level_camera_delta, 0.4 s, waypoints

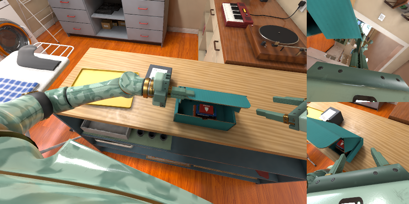R 382 367 235, -36 66 66, 84 -8 53, 76. L 120 348 266, 98 1 -20, 6 -97 24, 3. Base. Head 22 56. Camera 1383, 0 83 56, 100 0 0

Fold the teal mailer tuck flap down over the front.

R499475511507465497500 L498519494535500494501 B500500500
